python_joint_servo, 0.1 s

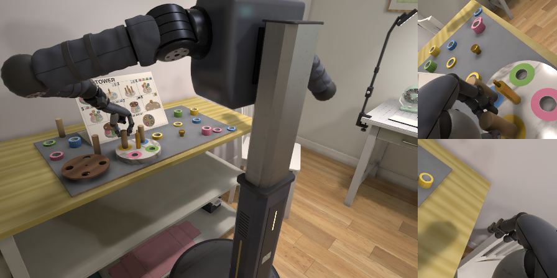R joints -22 44 50 126 62 -90 -2, 352 -481 261, 0 0 -100, 100 0 0, 96, tips 15 -12 123, 21 106 124, 4 106 125, -13 107 122, -28 104 102. L joints 54 63 -81 101 106 -52 -69, 420 230 98, -1 -1 -100, 1 100 -1, 16, tips 15 -31 124, 24 -62 125, 6 -61 124, -10 -43 56, -22 -42 51. Torso joints 814. Base. Camera -490 570 550, 67 -59 -45, -64 -77 4
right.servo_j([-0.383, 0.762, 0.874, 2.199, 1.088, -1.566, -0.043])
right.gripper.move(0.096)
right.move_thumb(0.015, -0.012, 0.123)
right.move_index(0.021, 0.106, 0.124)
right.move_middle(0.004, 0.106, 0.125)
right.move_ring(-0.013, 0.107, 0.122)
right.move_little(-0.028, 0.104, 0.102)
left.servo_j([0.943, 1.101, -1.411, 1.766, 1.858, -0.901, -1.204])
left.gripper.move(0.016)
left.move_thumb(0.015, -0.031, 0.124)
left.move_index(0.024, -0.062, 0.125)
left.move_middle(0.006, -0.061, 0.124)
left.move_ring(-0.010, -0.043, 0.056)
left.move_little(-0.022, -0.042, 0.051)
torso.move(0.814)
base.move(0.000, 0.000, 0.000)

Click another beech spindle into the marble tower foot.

right.servo_j([-0.378, 0.769, 0.868, 2.198, 1.087, -1.569, -0.036])
left.servo_j([0.941, 1.098, -1.413, 1.763, 1.854, -0.908, -1.202])
left.gripper.move(0.001)
left.move_thumb(0.020, -0.064, 0.109)
left.move_index(0.021, -0.044, 0.118)
left.move_middle(0.005, -0.048, 0.118)
left.move_little(-0.021, -0.041, 0.051)
torso.move(0.813)
